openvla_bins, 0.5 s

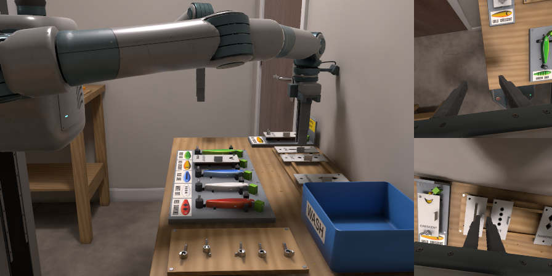R 268 4 1051, -1 96 28, 3 28 -96, 15. L -22 -143 1244, -1 96 28, 5 28 -96, 80. Base. Camera 350, 0 -96 -28

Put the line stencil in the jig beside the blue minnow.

128 143 133 128 128 128 29 128 128 128 128 128 128 160 128 128 128
